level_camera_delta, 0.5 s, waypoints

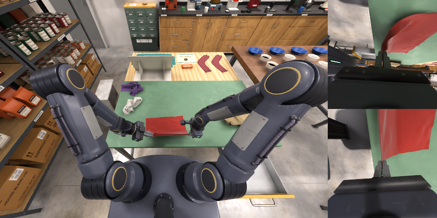R 176 678 274, -8 100 0, -4 -1 100, 2. L -85 680 268, 71 71 2, -3 0 100, 2. Base. Head 0 55. Camera 1591, 0 82 57, 100 0 0

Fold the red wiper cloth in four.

R501502496499501502498 L499502495499499500501 E501499
